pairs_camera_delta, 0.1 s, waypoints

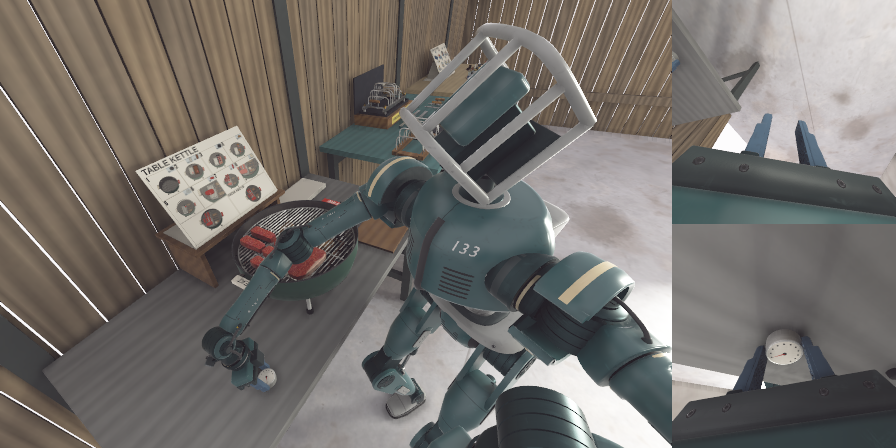R -200 428 838, 37 70 61, -18 -59 79, 49. L 114 343 322, -20 86 47, 47 51 -72, 34. Base. Camera 856, -7 -79 -61

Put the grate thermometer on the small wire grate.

R: position x=+0 y=+0 z=+0 rotation rx=-0.2 ry=-0.1 rz=+0.1 grip=-11 | L: position x=+0 y=+0 z=+0 | base forward=-1 left=+0 turn_left=+0.0
